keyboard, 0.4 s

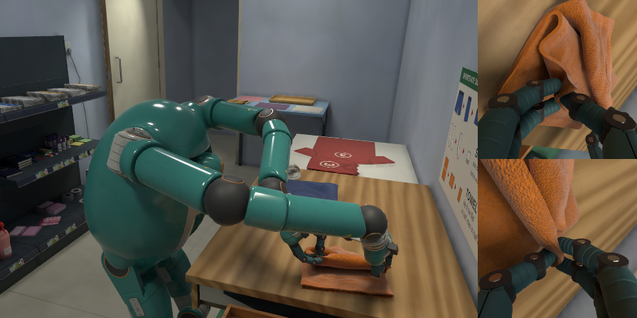R 376 555 831, 41 75 51, 40 -66 64, 0, tips 0 -9 146, 12 6 147, -12 4 147. L 215 557 858, 55 82 16, 73 -57 38, 0, tips 0 10 146, 12 -4 147, -12 -3 146. Base. Camera 1476, 1 33 94, 100 -3 0

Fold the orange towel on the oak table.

R> a2 f16 s17 i4 e1 L> a2 f17 s17 i4 e5 l2
